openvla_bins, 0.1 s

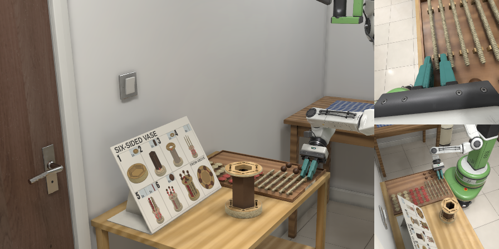R 455 194 1941, -40 83 -40, -82 -13 55, 17. Base. Camera 774, -3 -96 -28

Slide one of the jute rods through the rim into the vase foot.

128 128 128 128 128 128 37 128 128 128
